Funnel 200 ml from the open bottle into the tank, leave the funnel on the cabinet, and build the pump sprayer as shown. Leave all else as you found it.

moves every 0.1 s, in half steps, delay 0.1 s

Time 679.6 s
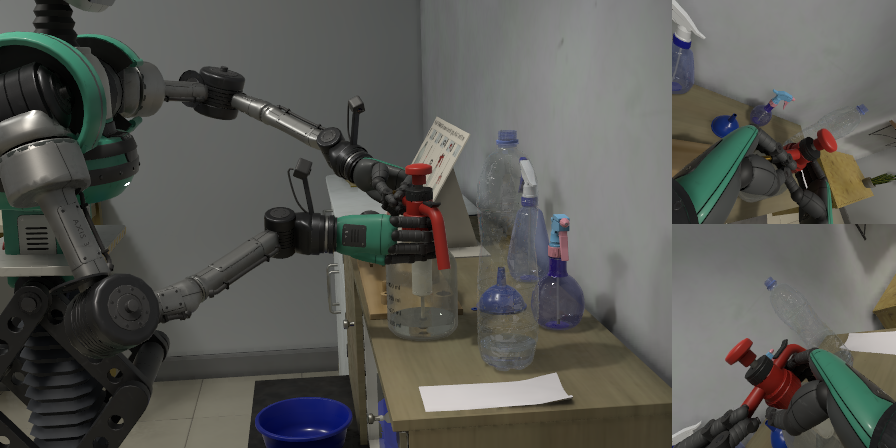C512 R529572588580513558559495420049t519518624i522582625m504582626r488588622l474593608e425582515 L521564600496528404403475497000t512454622i525451625m505443627r490459560l478460555e438523699

R500508494i499490499r500498500l500497501 L500498514t503485494i498505498m500513494r500499500
R500506494t497516497 L500498512t504479491i498507497m500516492r499499498l501499498
R500506492500502502500 L498500508t503489496i499503499m501511495
Rt497518496r500497500 Lt501500500i500498501m502506497r500499497l501499498
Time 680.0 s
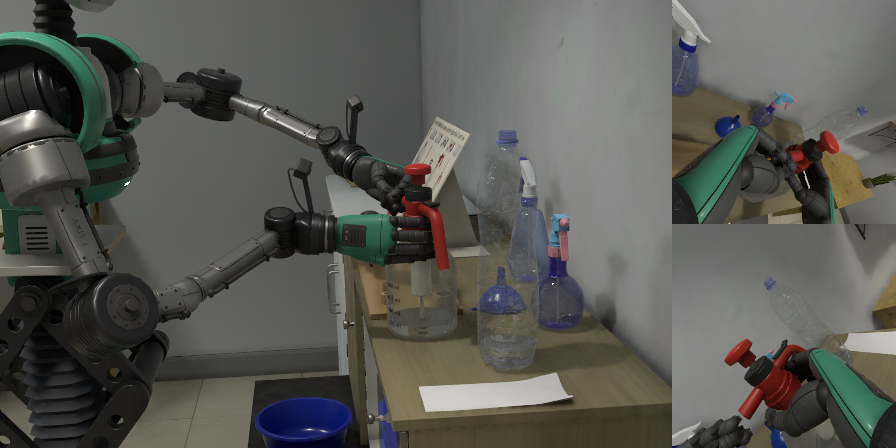C512 R529572588580513559559496420049t519517624i522581625m505581626r488586622l474591608e425582515 L521564602496528404403476497000t513449620i524454624m503446626r490458559l479460554e436524700

L500500502t501500500r500499497l500499498
Lt501492496i498503498m501509495
Rt496516497r500497500 Lt502487494i497506497m500512494
Lt503485493i497507496m500514493l500500499
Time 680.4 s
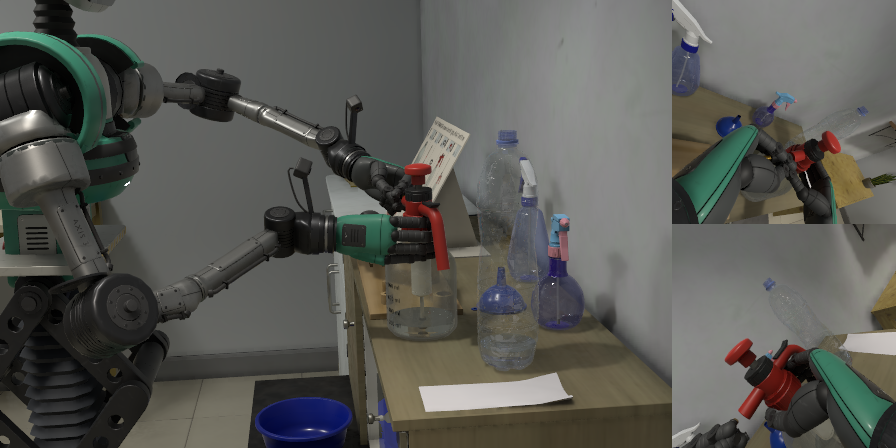C512 R529572587580513558559496419049t519517624i522581625m505581626r488585622l474591608e425582515 L520564603496528404403476497000t514449620i524453624m505445626r490458557l478458552e436524701

Lt503484492i497507496m500514492
Lt503488495i497505497m501512494r500499499
Rt496515497l501499500 Lt503492497i497503499m501510495
L502500498
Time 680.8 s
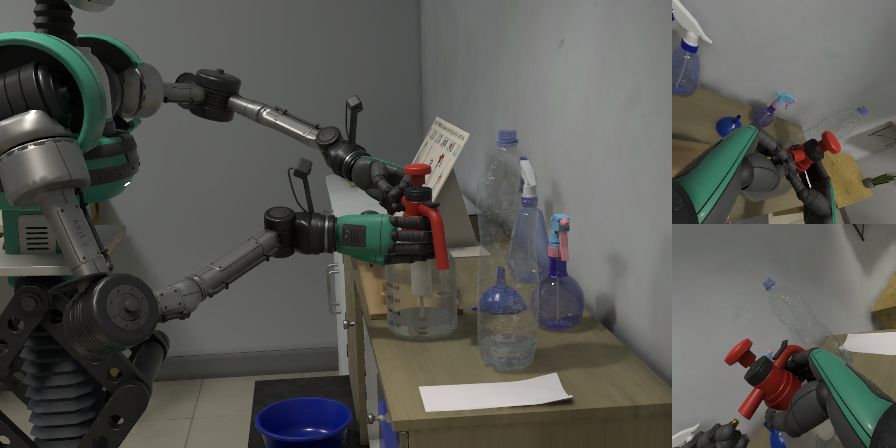C512 R529572587580513558559496419049t519516624i522581625m505581626r488585622l474591608e425582515 L520564603496528404403476497000t514447620i524453623m504446626r490457556l478459551e436524701

L502500496i498504498
hold
Rt496517497 Lt503490495i498506497m501513494
Lt504487494i498507497m501514493
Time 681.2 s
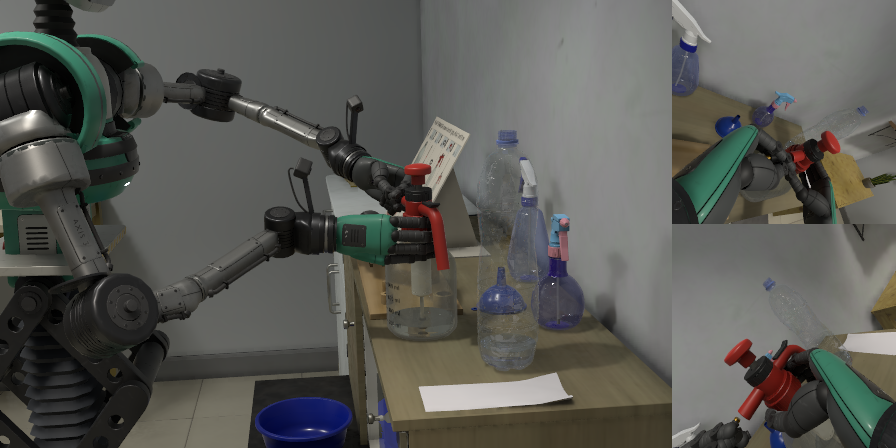C512 R530572587580513558559496419049t519516624i522580625m505581626r488585622l475590608e425582515 L521564603496528404403476497000t514447620i523453624m504444626r490457556l478459551e436524700

Lt504485492i498508496m501515492
hold
Lt503485492
Li496505497
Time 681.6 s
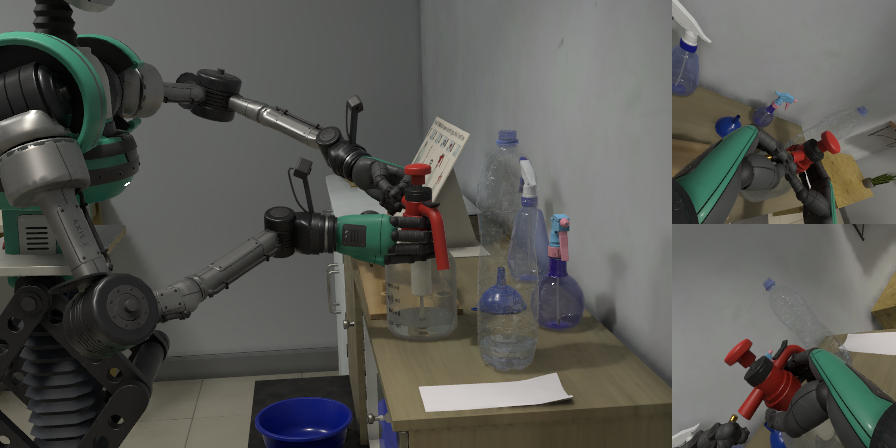C512 R530572587580513558559496419049t519516624i522580625m505581626r488585622l475590608e425582515 L521564603496528404403476497000t516447620i524455623m508443626r490457556l478459551e436524700

Lt501492496i498502500m497513495r499499498l500499499
Rt497511499i499494500m500497500r500498500 L500500504t499500500i500498502m497509497l500499498
R500504496t499503500i500498500m500499500r500499500 L495502520t499507502i501496502m499506498l500499499
R500502496t500499500i500501500m500501500r500501500l500501500 L489502538i501497501r500500502l501501501
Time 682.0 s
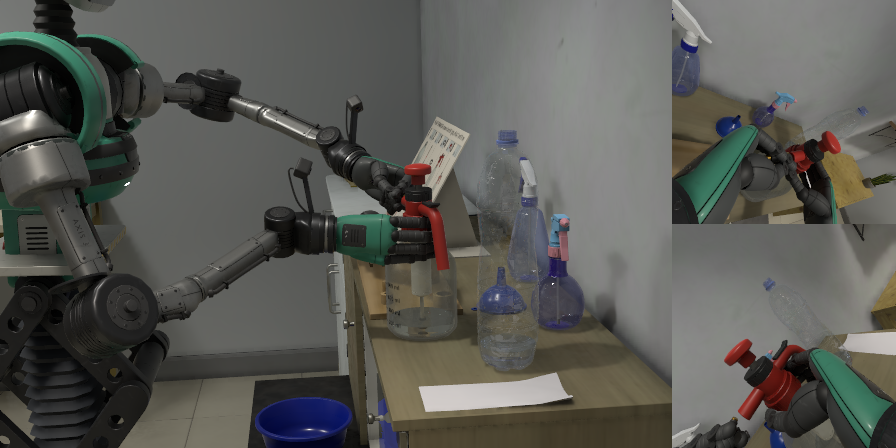C512 R530572587580513558559496419050t519516624i522580625m505581626r488585622l475590608e425582515 L520564603496528404403476497000t514448621i525452625m505444626r490457555l478458550e436524700

R500500496t500499500i500502500m500502500r500502500l500502500 L484498550502502504500t499505501m500504499r500501504l501502503
R500498496t499499500i500503500m500503500r500503500l501500500 L482490555502506508500i501498501r500501504l501502504
R500496498t499499500i500503500m500503500r500503500l500502499 L478478555505512516500t499504501r500501503
Rt498494500i500506500m500506500r500506500l499506498 L474468555507516524500r500501502l501500502e475466519
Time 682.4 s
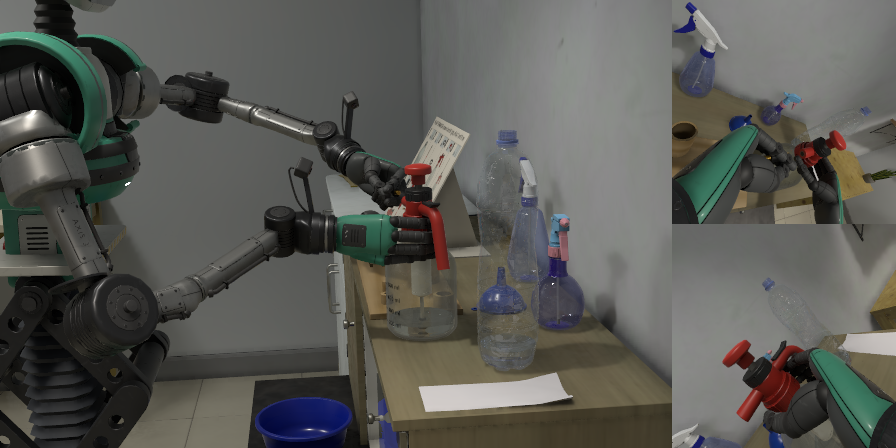C512 R530572587580514558559496419055t520512624i522583626m505583626r488587622l475590609e425582515 L517564614492529404404471499000t513450621i525452625m505444627r490458558l478460553e429525705

Rt497487500i499510500m500510500r500511500l498510496 L474460553509516526500e484460513
R498496496t496488500m500510499r499508500l498507497 L476462551509516526500i501498500
R484494487t497493500m499509499r499503500l498503499 L478468545507516522500l500500501
R471492479t498499500i500502500r499498500l499498501 L483476533505512518500
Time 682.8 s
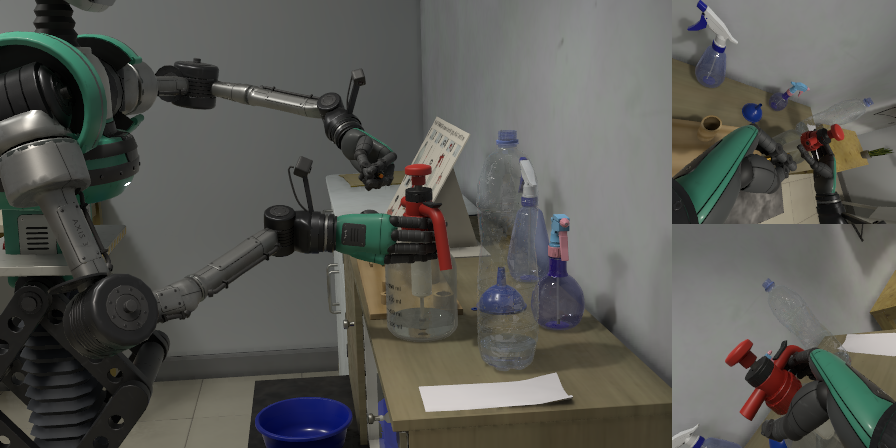C512 R529572586581514558559496419076t516501625i521592626m504592626r488597622l473598606e425582515 L510556625477531408411454507000t513450621i524453624m505445627r490459560l479460554e424519708

R461490473r500496500l499497502 L491486518504508510500i502497502
R455488470m500499500 L498494504502504504500
R449488466i500499500m500497500l500498501e468492453
R449486466
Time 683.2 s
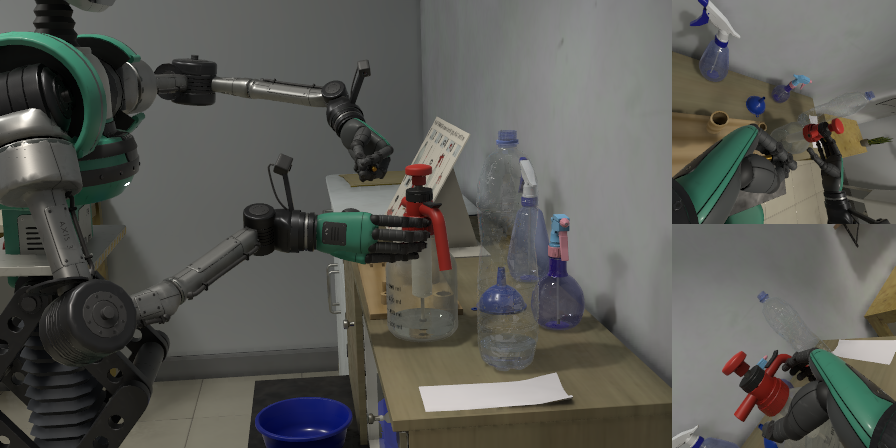C512 R521570580581514558559496419078t515501625i521593626m504595625r488593622l472594607e419582508 L509554628471531409415448510000t514450621i526452625m505445627r490459560l478460555e424517709

R455486470
R467490479
R482494489
hold
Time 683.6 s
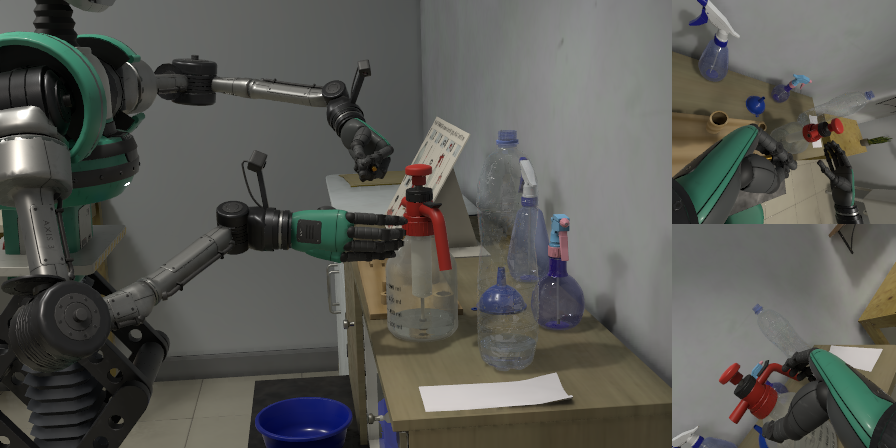C512 R513568575580514558559496419077t515501625i521593626m504593625r488593622l472594607e413580500 L509554628471531410415448510000t514450621i526452625m505445627r490459560l478460555e424517708

hold
hold
Ri500501500m500498500 Li500498500
Rt500497500i498504500m500486497r500491499l500498501
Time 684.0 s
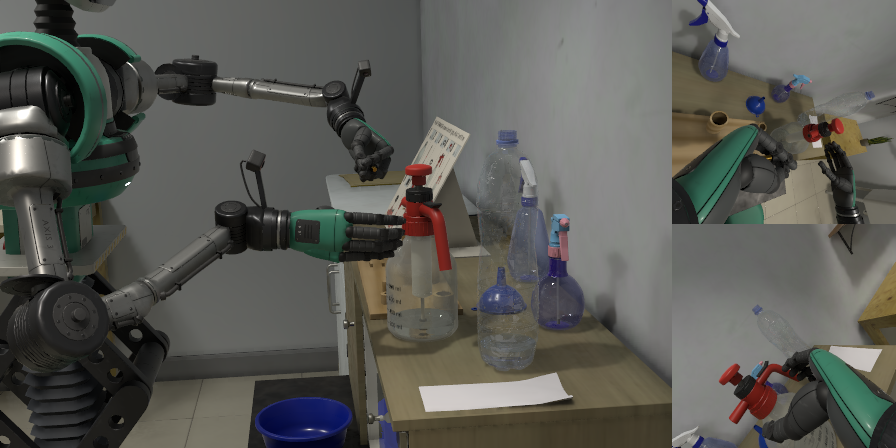C512 R513567574581514558559496419077t515501625i521593626m504593625r488593622l472594607e413580499 L509554628471531410415448510000t514450621i526452625m505445627r490459560l478460555e424517708

Rt500492500i496509500m501465482r500466489l502477503 Li500498501
Rt500488499i495511499m502455459r502450465l506451489
Rt500490498i496508498m502466455r503458451l507447463
Rr502480460l504469451
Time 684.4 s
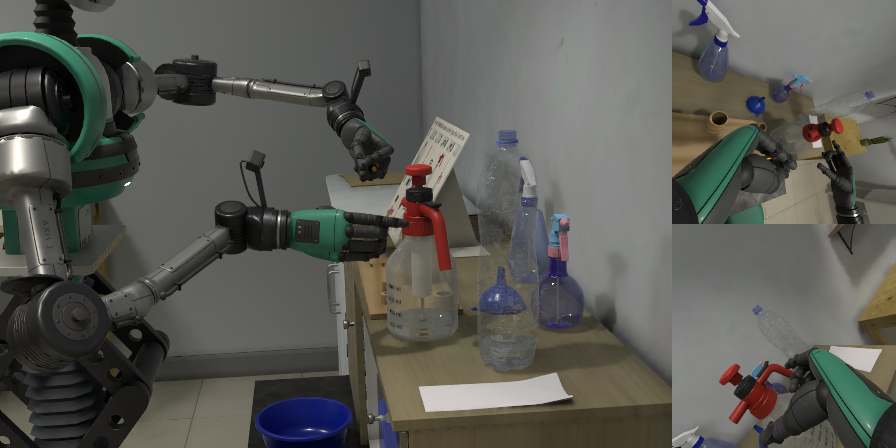C512 R513567574581514558559496419070t515491624i517603625m505551597r488550601l476557606e413580499 L509554628471531410415448510000t513451621i525451625m505445627r490459560l478460555e424517708

Rr501496480l501492463
Rm500500495
Rm500500498r500500498
Rr500500498l500500499
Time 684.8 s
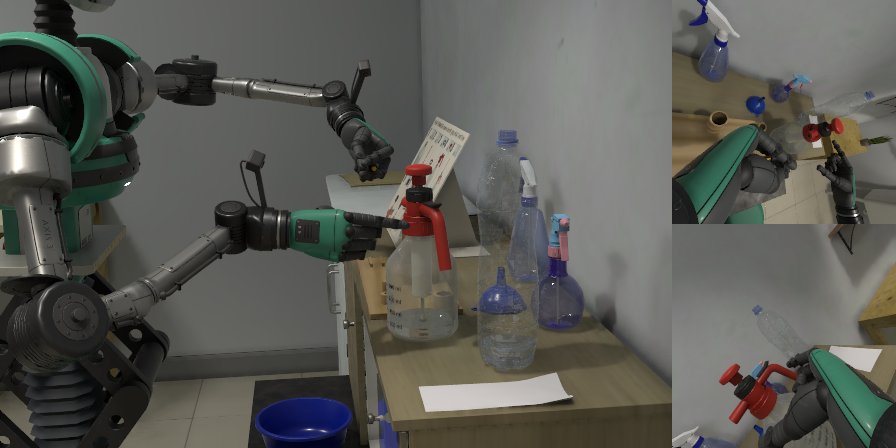C512 R513567574581514558559496419071t515488623i515605624m506544575r490539570l479538561e413580499 L509554628471531410415448510000t513451621i525451625m505445627r490459560l478460555e424517708

Rr500500498
Rr500500498
Rr500500498
Lt499503500
